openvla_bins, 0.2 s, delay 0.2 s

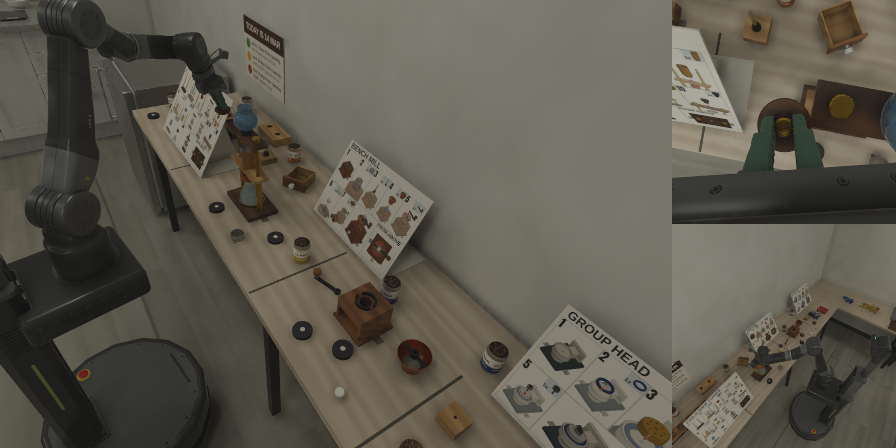R -394 -411 1436, 19 54 82, 75 46 -47, 16. Base. Camera 982, 7 -77 -64

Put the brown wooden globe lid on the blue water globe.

136 119 93 129 126 126 1 128 128 128
